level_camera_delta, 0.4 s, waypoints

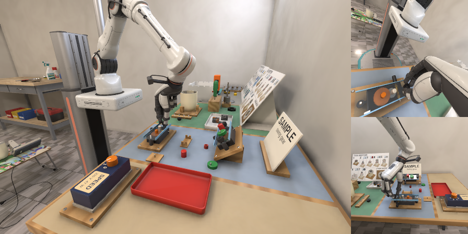R -59 270 702, -1 100 0, -43 0 90, 14, tips 24 48 177, 35 83 179, 9 84 178, -15 61 79, -31 59 72. Base. Camera 340, -1 34 94, 100 3 0

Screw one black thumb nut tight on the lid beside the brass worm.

R501500497500499500508t500494500i500506500m500505500r500500501l501500500 B500500501
